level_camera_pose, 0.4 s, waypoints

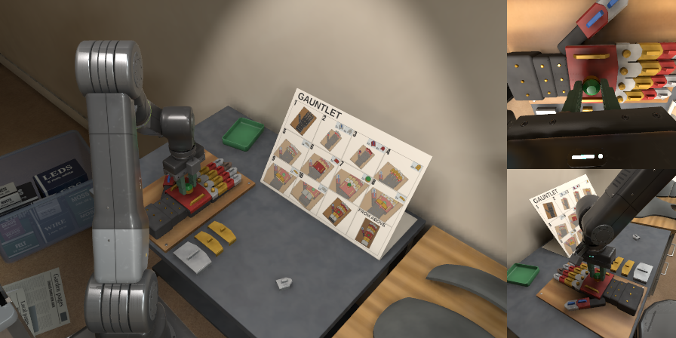R -187 990 979, 0 100 0, 64 0 77, 29. Base. Camera 1057, 0 69 73, 100 0 0
R453748495500600500564500577029 B500500500

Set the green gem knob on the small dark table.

R474751470500600500591500541000
